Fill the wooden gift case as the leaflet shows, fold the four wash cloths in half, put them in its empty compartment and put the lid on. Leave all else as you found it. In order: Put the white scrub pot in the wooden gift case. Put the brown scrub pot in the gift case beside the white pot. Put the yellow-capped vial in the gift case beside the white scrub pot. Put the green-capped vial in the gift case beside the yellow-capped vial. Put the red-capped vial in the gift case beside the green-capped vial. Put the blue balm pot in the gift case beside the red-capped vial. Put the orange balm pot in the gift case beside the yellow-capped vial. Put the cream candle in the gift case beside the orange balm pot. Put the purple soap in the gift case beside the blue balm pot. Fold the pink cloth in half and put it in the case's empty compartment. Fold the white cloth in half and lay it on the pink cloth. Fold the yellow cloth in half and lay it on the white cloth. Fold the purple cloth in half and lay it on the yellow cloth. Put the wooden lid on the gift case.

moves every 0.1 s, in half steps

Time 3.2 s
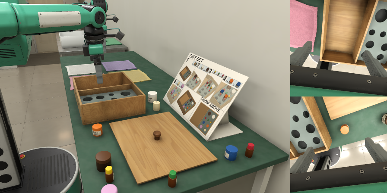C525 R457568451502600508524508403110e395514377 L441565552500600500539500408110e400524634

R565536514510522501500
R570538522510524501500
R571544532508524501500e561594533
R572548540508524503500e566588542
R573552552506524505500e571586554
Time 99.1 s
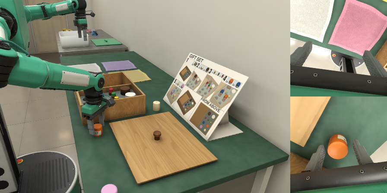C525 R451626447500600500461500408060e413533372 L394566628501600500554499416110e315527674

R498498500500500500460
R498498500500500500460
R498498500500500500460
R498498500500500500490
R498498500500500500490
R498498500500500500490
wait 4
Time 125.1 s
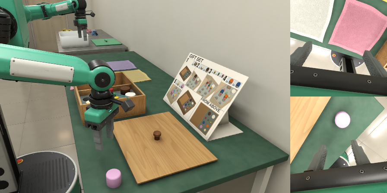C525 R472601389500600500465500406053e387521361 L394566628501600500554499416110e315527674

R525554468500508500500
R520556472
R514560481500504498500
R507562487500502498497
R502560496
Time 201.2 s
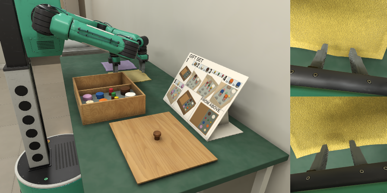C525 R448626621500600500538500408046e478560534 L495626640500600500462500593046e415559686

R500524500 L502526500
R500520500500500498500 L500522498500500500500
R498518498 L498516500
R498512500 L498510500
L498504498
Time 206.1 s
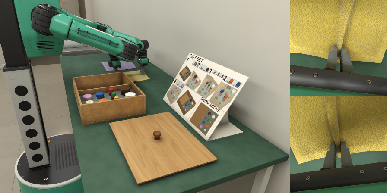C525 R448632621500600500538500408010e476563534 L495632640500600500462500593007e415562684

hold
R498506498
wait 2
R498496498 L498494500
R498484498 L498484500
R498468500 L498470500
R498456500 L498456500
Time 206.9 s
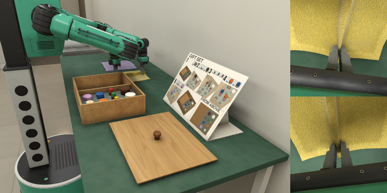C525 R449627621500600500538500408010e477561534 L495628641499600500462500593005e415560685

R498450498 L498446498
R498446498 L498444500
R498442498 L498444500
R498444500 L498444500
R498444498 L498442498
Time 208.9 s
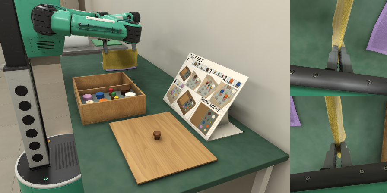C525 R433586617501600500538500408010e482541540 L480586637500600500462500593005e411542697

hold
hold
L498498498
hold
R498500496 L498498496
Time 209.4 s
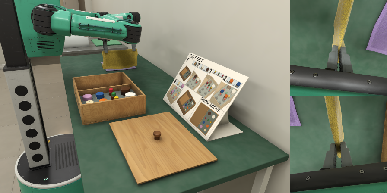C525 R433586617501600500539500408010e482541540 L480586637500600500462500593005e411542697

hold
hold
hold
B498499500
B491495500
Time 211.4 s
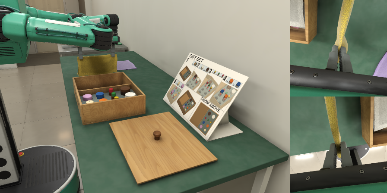C525 R402586578500600500538500408010e450541500 L449586597500600500462500593005e379542658

hold
hold
hold
hold
hold
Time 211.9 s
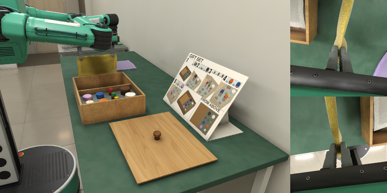C525 R402586578500600500538500408010e450541500 L449586597500600500462500593005e379542658

hold
hold
hold
hold
hold
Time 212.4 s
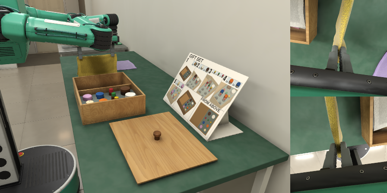C525 R402586578500600500538500408010e450541500 L448586597500600500462500593005e379542658

hold
hold
hold
R498498498
hold
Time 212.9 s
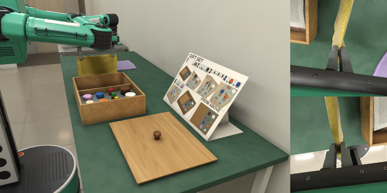C525 R402586578500600500538500408010e450541500 L448586597500600500462500593005e379542658

hold
hold
hold
hold
hold
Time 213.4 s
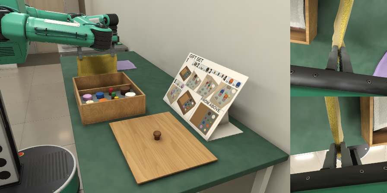C525 R402586578500600500538500408010e450541500 L448586597500600500462500593005e379542658

hold
hold
hold
hold
hold
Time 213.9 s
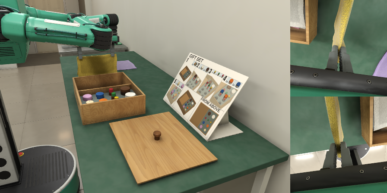C525 R402586578500600500538500408010e450541500 L448586597500600500462500593005e379542658

hold
hold
hold
hold
hold
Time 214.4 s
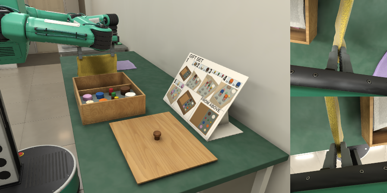C525 R402586578500600500538500408010e450541500 L448586597500600500462500593005e379542658

hold
hold
hold
hold
hold
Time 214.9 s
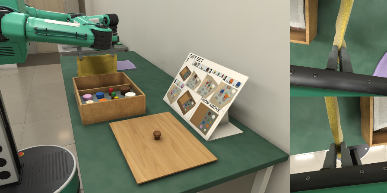C525 R402586578500600500538500408010e450541500 L448586597500600500462500593005e379542658

hold
hold
hold
hold
hold
R501498490 L501496490
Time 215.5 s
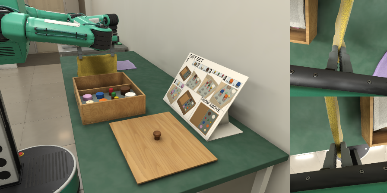C525 R402586578500600500538500408010e450541500 L448586597500600500462500593005e379542658

R504498482 L504496482
R508498473 L508496473
R511498467 L509498467
R513496461 L513498461
R512496457 L514496457
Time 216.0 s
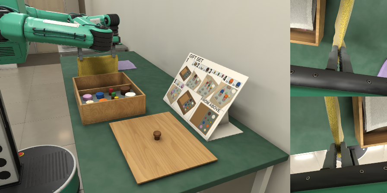C525 R404586571500600501539500408010e452541493 L451586590500600500462500593005e384542653

R514496455 L514496457500498498500
R514498455 L512498457
R514498457 L512500457
R512500457 L514500459
R512504457498500502500 L514504459
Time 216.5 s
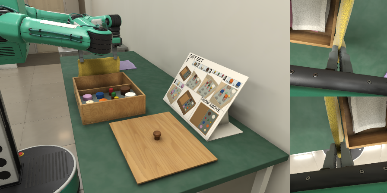C525 R408585560500600501539500408010e453540480 L455586579500600500462500592005e390542644

R514510459 L512510459
R515514461 L513516461
R513518461 L513518463
R511522463 L511522465
R511526465500498498500 L509524467
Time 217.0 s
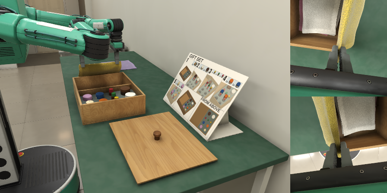C525 R413590548499600500539500408010e452542467 L459591568500600500462500592005e394544635

R509528469 L509526469
R509528469 L510528471
R509530469 L510530471
R509530469 L510530471
R510530471 L508530473
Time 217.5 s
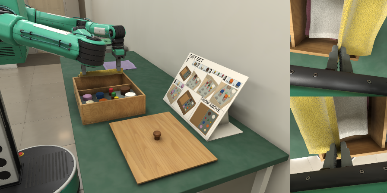C525 R416599540500600500539500408010e450546456 L462599560500600500462500592005e397547627

R510532473 L508530473
R508532473 L508532473
R508534473 L508532473
R508534473 L508532475
R510532473 L508530475
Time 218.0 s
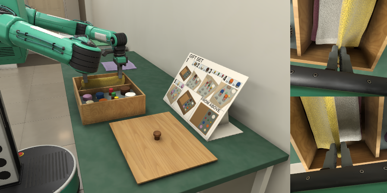C525 R419608533500600500539500408010e447549446 L465608553500600500462500592005e399551619

R508532473 L508532473
R508532473 L508532473
R508530473 L508530475
R506528475 L506526477
R506524479 L504522482
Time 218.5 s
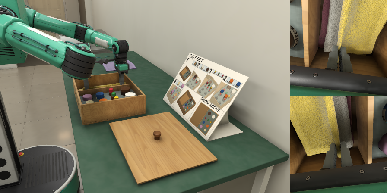C525 R421616526500600500539500408010e443551438 L468616547500600500462500592005e400554611

R503520484 L503520484
R503514488 L503514490
R501510492 L501508492
L500502496
R498500500 L498500500
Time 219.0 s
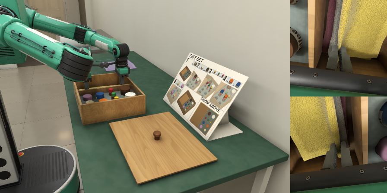C525 R422619524500600500539500408010e441552434 L469619544500600500462500592005e400556607

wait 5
R496498502 L498498502
hold
hold
hold
R498498502500500500520 L496496502500500500525
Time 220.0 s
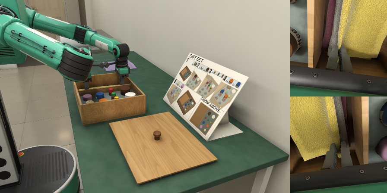C525 R422619524500600500539500408010e441552434 L469620544500600500462500592005e400556607

hold
L498498502
hold
hold
hold
R496486500 L496484500
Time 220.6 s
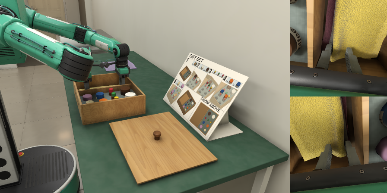C525 R422619524500600500539500408030e441552435 L469619544500600500462500592030e400556607

R498472500 L496470500
R498456500 L498454502
R496446502 L496446502
R495438508 L495438506
R493432515 L493434513
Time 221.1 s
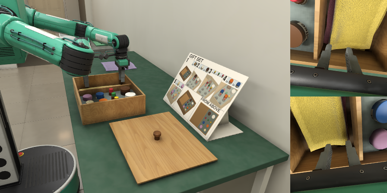C525 R422606525500600500539500408030e443547435 L468606545500600500462500592030e401550610

R488434525 L490436523
R485438533 L485438533
R483448540 L481446538
R482454542e522478550 L481454540
R483464536 L483464536
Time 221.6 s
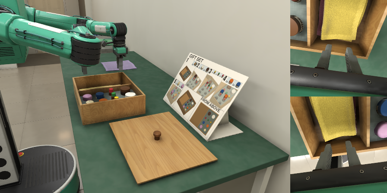C525 R419592534500600500539500408030e448542445 L465593554500600500462500592030e401544620

R487468531 L487468531
R488476523 L488474523
R489482517 L489482517
R493490509 L493490511
R496496504
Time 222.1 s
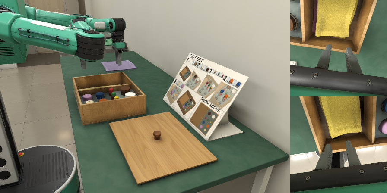C525 R417588538500600500539500408030e450539453 L463588558500600500462500592030e399541625

L498498500
hold
hold
hold
B501502500
B503508500
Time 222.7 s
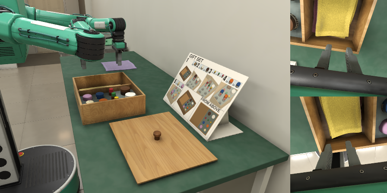C525 R417588538500600500539500408030e450539453 L463588559500600500462500592030e399541625

B507516500
B512525500
B516533500
B519541500
B522548500
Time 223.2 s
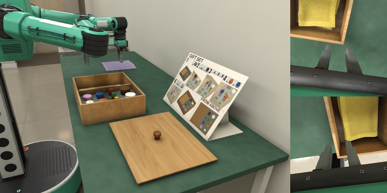C525 R418588556500600500539500408030e451539469 L464588577500600500462500592030e400541641

B524553500
B527558500
B528561500
B530564500
B531566500
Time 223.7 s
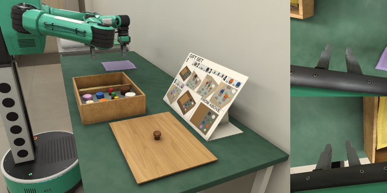C525 R419588591500600500539500408030e452539502 L465588611500600500462500592030e401541674

B531566500
B530565500
B528562500
B527559500
B525554500
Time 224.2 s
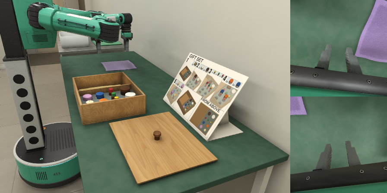C525 R420588627500600500539500408030e454539538 L467588647500600500462500592030e403541711

B523548500
B519541500
B515534500
B512527500
B508518500
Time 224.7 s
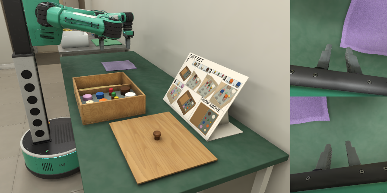C525 R421588648500600500539500408030e455539561 L467588668500600500462500592030e403541733

B504509500
hold
hold
hold
hold
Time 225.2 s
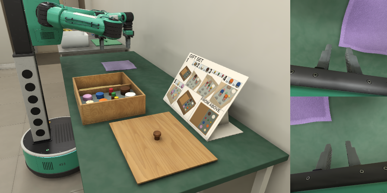C525 R421588648500600500539500408030e455539563 L468588668500600500462500592030e404541736

hold
hold
hold
R497504514 L497504514
R497510532500502500505 L499510530500502500505
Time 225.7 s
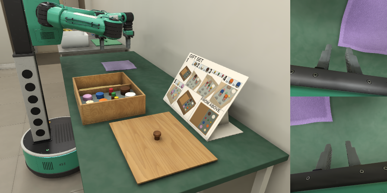C525 R421588649500600500539500408030e455540564 L468588669500600500462500592030e403542736

R497518552 L498518550
R498522564500504500504 L499522560500502500506
R498526572 L500526568500504500500
R499528576500504498503 L500528572500504500504
R499530578500504498500 L499530576500504500500
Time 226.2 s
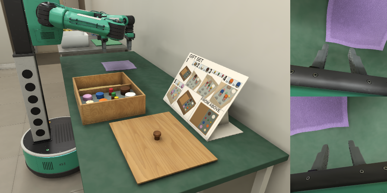C525 R421596668500600499536500407042e457544581 L468596687500600500465500594043e399544746

R497534581500504500504 L498534574500504500503
R496540575502504500500 L498542568
R496550565502504498500 L499552558500502500500
R496558551 L498556546
R495560539 L497558532
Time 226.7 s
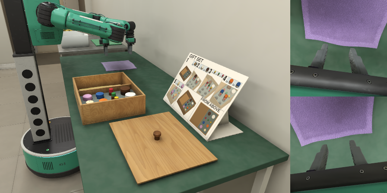C525 R421608685500600499533499406046e454551598 L468609703499600500467500594046e392549755

R496556522 L496554520
R497550510 L495548510500500498500
R496540504 L494538505
R496528502 L496526502
R498514502 L498512502
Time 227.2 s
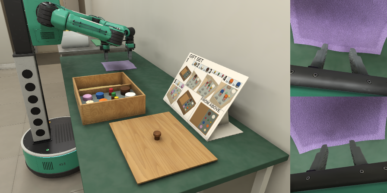C525 R421619688500600500533500406046e452557601 L468619705500600500467500594046e390555755

R498504500 L498502500
hold
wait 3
R500498498
hold
hold
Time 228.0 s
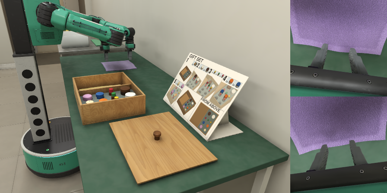C525 R421620688500600500533500406046e452557601 L468620705500600500467500594046e390555755

hold
R498506500 L498504502
R498512502 L498512502
R498520502500498500500 L498520504
R496524502 L498524504500498500500
R496528502500498500500 L497528506
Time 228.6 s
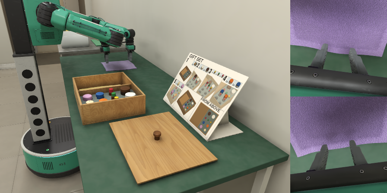C525 R420624688500600500534500406046e451559602 L468623706500600500466500594046e389557755

R498528504 L496528504
R498524502 L496524504
R496522500 L498520500
R498516500 L498516500
R498510500 L498512498
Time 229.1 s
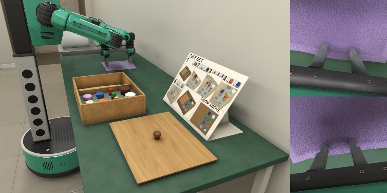C525 R420630689500600500534500406046e450562603 L468630707500600500466500594046e389560754

hold
R498500498
hold
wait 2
R500500500 L498500500
R500504500 L498504500
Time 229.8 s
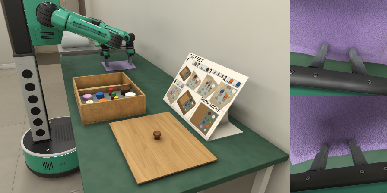C525 R420631689500600500534500406046e450563602 L468631707500600500466500594046e389560754

R498506500 L498506500
L498506498
R498506498 L498506498
hold
R498504500
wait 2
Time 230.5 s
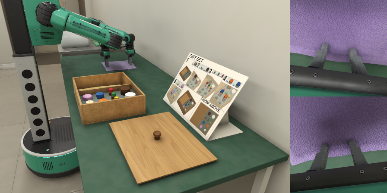C525 R420632689500600500534500406046e450563603 L468632707500600500466500594046e389561754

R498504500500498502493 L498504498500500500493
hold
R498504498500500500500
L498504500
R498504498500500500493 L498504500500500502493
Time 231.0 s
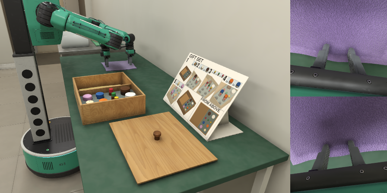C525 R420632689500600500535500406040e450563603 L468632707500600500466500594040e389561754

hold
R498504498500500500493 L498504500500500500493
hold
R498504498500500500492 L498504500500498500493
hold
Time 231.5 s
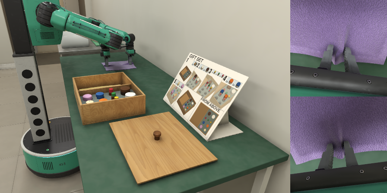C525 R420632689500600500535500406023e450563602 L468632707500600500465500594023e389561753

R498504498500500500493 L498504500502500500492
hold
R498504498500500500493 L498504500500500500493
hold
R498506498500500500495 L498506500500500500495
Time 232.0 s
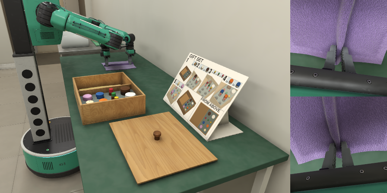C525 R420632689500600500535500406012e450563602 L468632707500600500465500594012e389561753

hold
R498504498500500500495 L498504500500500500495
R498504498500500500495 L498504500500500500495
R498504498500500500495 L498504500500500500495
R498504498498500502495
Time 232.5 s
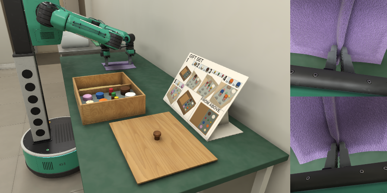C525 R420632689500600501534500406005e450563602 L468632707500600500465500594009e389561753

hold
R498506498500500500500
hold
hold
R498494498 L498496500
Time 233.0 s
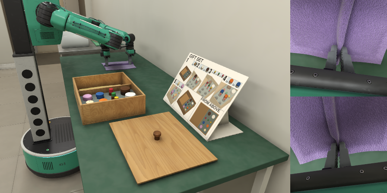C525 R420632689500600500534500406005e450563602 L468632707500600500465500594009e389561753

R498484498 L498484500
R498470500 L498468500
R498458500 L498456498
R496448498 L498448498
R496446498 L498444498
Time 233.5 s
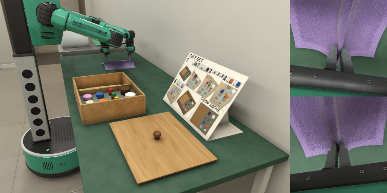C525 R420624689500600500534500406005e451559602 L468624707500600500466500594009e389557755

R500442500 L498442500
R498444500 L498442500
R498444500 L500444498
R496444500 L498444498
R494444499 L494444499
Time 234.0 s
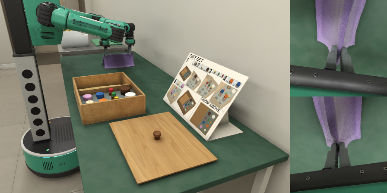C525 R420609689500600500535500406005e454552603 L468609707500600500466500594009e390550758

R488446497 L488444499
R482446498 L482446498
R476448496 L476448496
R470452497 L469452495
R463456495 L465454495
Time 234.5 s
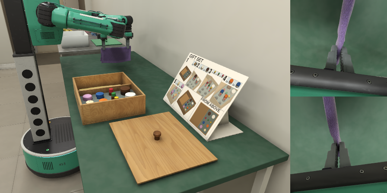C525 R416596688500600500535500406005e455545605 L463596706500600500466500594009e388544762

R461462495 L463462495
R463464495 L465466495
R468470497500500502500 L469470495
R474476496 L474474496
R480482496 L480480496
